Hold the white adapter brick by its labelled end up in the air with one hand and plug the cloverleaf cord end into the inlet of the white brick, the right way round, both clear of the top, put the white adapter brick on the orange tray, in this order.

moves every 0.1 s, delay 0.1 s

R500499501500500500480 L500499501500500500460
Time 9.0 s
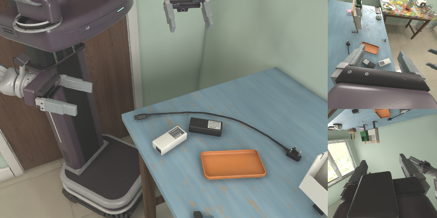C541 R452608382598516486512508599094e383534369 L521578421517549415402497478094e485489492

R503502502500498503500 L498504503501503500460
R508506504499495509500 L494511504504508501467
R513510506499492515500 L491519506506513501500
R517513507498489520500 L489526508508517501500
R520515506497488523500 L486530509510520500500
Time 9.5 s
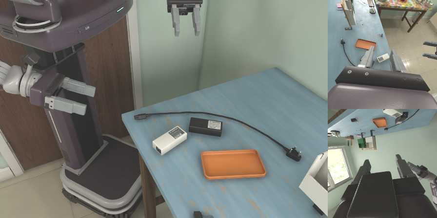C541 R457612384593536497499511599074e396526366 L517586423502557418400497496046e491492490

R520516506496488524500 L485530510511521499500
R519516506496489525500 L485530511511521498500
R519515506495489525500 L485529511510520498500
R520514505493489524500 L485529511509520497500
R522514505492490524500 L485529512509521496500
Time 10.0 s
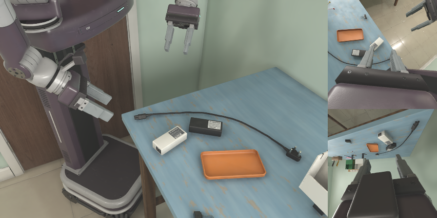C541 R468622387567574509471514595074e431511373 L509603427476572435406498534046e499499483

R524515505492491524500 L486529512509521495500
R526515505491491524500 L487529512509520495500
R528514505490491523500 L487529511509520494500
R532515507489492523500 L487529512508520493500
R536517509488493522500 L488528511507520492500
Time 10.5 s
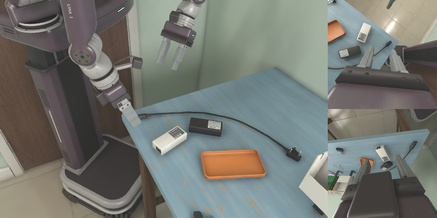C541 R482631388527596502450513586074e459507393 L502619433463584460425499566046e503507475

R539517511488494521500 L488529511507521492500
R540517515490495520500 L489529511507521491500
R540516517492495517500 L489528512506520491500
R539517518494496515500 L491528511504520491500
R539519520496496514500 L491529510504520490500
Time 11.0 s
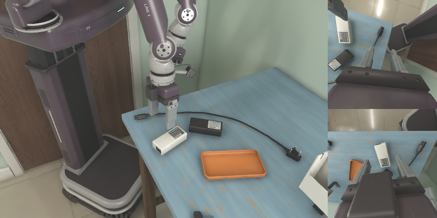C541 R504641396493599485438507578074e477523413 L497635439467593484456500590046e501516465

R533517520498496511500 L492525508503517491500
R522511516500497507500e520526511 L494518506502512493500
R512506510501498504500e512514505 L496510505501507496500
Re505506501 L497503502500503498500
hold
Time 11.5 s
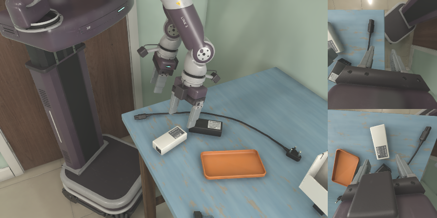C541 R515647403480596483434499575074e487535419 L495644441475597493475500597046e498522460

hold
hold
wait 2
R499498500 L499499502
hold
hold
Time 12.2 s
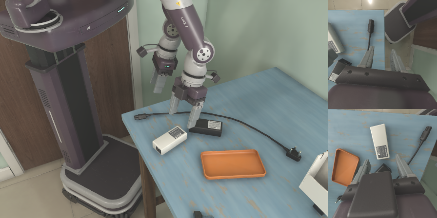C541 R515647403480597483434500575074e486534419 L494644441475597493475500597046e498522460

R498501501
R496509498
R493518495
R491527493
R490531493
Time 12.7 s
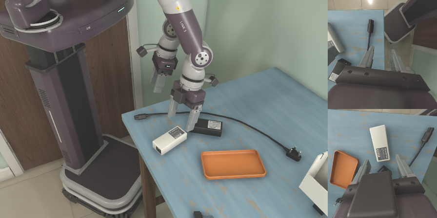C541 R513653401480597483434499575074e487540417 L494644441475597493475500597046e498522460

R492526494
R494518497
R497508499
hold
hold
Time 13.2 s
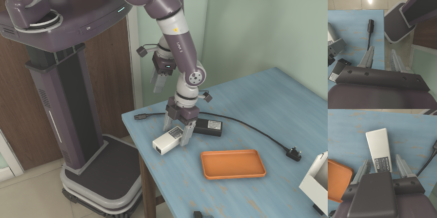C541 R510663399480597483434499575074e487547415 L494644441475597493475500597046e498522460

hold
R499499501500500499460
R499499501500500499460
R499499500500500500460
R499500500500500500490
R499500500499500500490
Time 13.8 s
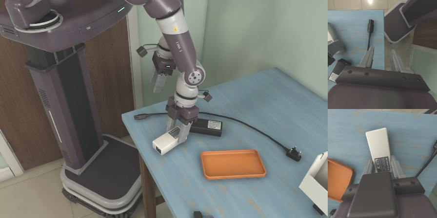C541 R510663399481597483434500575047e487547415 L494644441475597493475500597046e498522460

R499500501499500500490
hold
hold
R499498500
R499488498500499501500 L499499500
R500478496500498501500 L498500499
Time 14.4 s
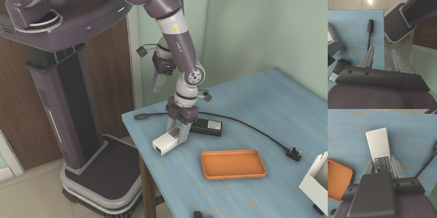C541 R510663399481597483434500575047e487545415 L494644441475597493475500597046e498522460

R500478495501492500500 L497500498
R500484495502485501500 L497500498
R501488496502482501500 L498500498
R501490496501482501500 L498501498
R501490495501482502500 L498501497
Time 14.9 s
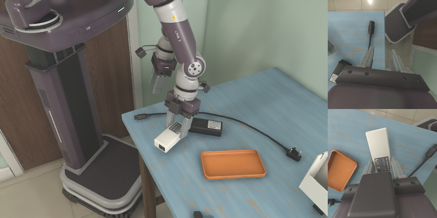C541 R511654396484597482419498558047e485537414 L494645440475597494475500597046e498522459

R501490495502482502500 L498500497
R501490495502482502500 L498500498
R500491494501482502500 L497500498
R501491494501481502500 L497500498
R501491494501482502500 L498501498
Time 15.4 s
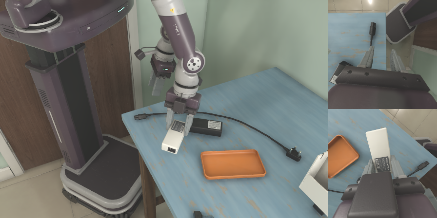C541 R512650393487597480404493526047e484533412 L493645438475597493475500597046e497523457

R501491494501482502500 L498501498
R500491493500482503500 L498500497
R500491493500482503500 L498500497
R501492493501482502500 L497501498
R501492493500482502500 L497501498
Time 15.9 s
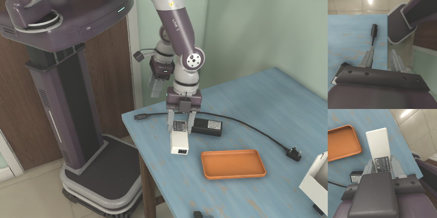C541 R513646389490597478401488492047e483529411 L492646436475597493475500597046e496524456

R501492493500481503500 L498500498
R501492493500481503500 L498500498
R501492493500482503500 L498500498
R501492493499482502500 L498500498
R501492493499482502500 L497501498
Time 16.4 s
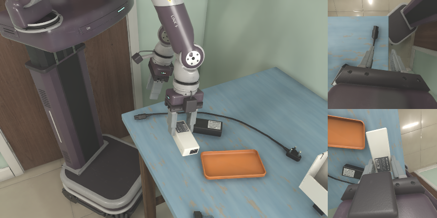C541 R514642385493597477411484458047e482526409 L491646435475597493475500597046e495524455

R501492492499482502500 L497501498
R501492492499482503500 L498500498
R502493492499482503500 L498500498
R502493493498482502500 L498500498
R501493493498482502500 L498500498
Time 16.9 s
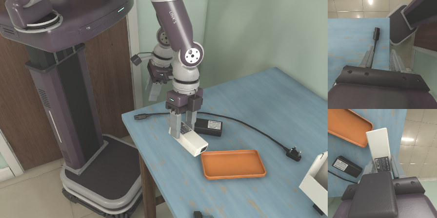C541 R515639380497597474432480430047e481524407 L490647433475597494475500597046e494525454

R501492492498482502500 L497500498
R501493492498482502500 L497501497
R502493492498481502500 L498501497
R502493492498482502500 L498500498
R502493492498482502500 L498500499
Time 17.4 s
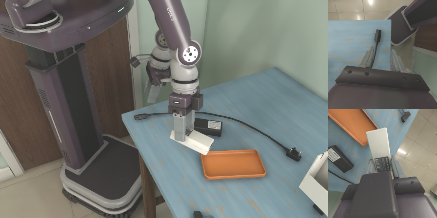C541 R516636375503596472461475411047e479521405 L489648431475597493475500597046e493526453

R501493492497482502500 L498501498
R501493492497482501500 L498501498
R502493492497482501500 L497500498
R502493493497482501500 L497500498
R502493493497482501500 L498500498
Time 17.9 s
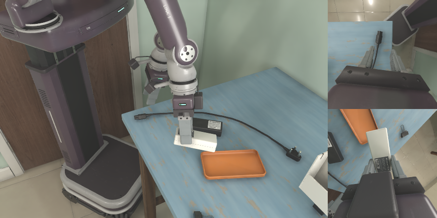C541 R517633370511595470495471405047e477519402 L488648430475597493475500597046e493527452

R502494492497482501500 L498500498
R502494492497482501500 L498500498
R502493493497482500500 L498501498
R501494494498486500500
R500496497499491500500 L498500500
